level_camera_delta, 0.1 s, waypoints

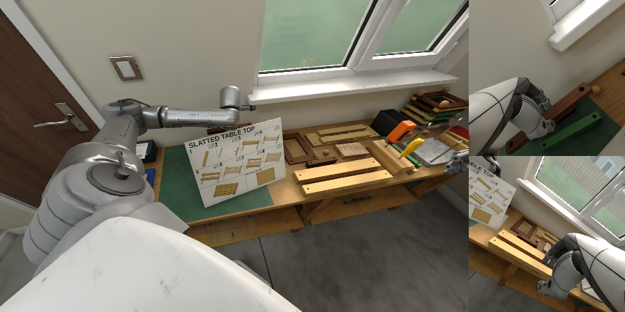R 582 337 217, 0 100 0, -11 0 99, 36, tips 14 24 134, 25 76 135, 6 77 135, -11 78 131. L -16 485 615, 0 100 0, 17 0 -99, 19, tips 16 -34 134, 24 -69 135, 6 -68 135, -11 -66 132. Base. Head 34 49. Camera 669, 0 75 66, 100 0 0

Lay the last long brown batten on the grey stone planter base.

R500500500499501501491t500505499i500498500m500499500r500500500 L500501501499500500486t502472489i498517494m501507497r500505498 B500501500
